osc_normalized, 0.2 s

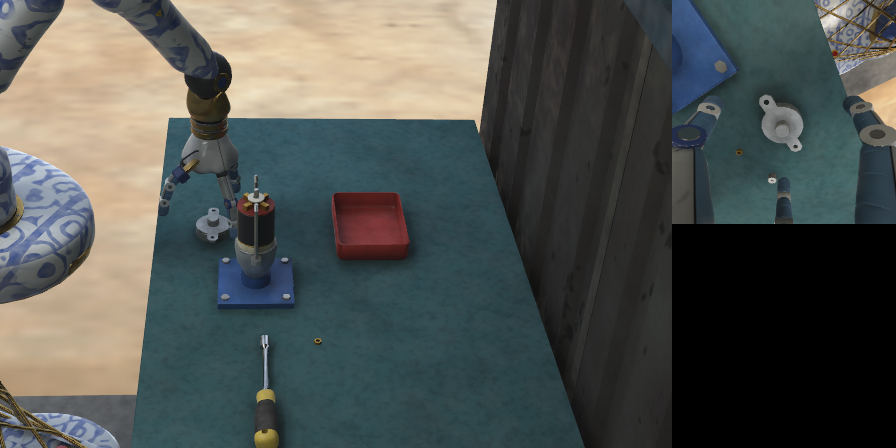R 363 233 50, 0 0 -100, -83 56 0, 142, tips 0 -81 147, 69 40 147, -69 40 147. Base. Camera 1089 -1169 1113, -28 77 -57, 93 36 4

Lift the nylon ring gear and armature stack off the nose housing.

[0.000, 0.001, 0.005, 0.000, 0.000, 0.000, -1.00, 0.000, 0.026, 0.004, -0.017, -0.013, -0.002, 0.017, -0.013, -0.002, 0.000, 0.000, 0.000]
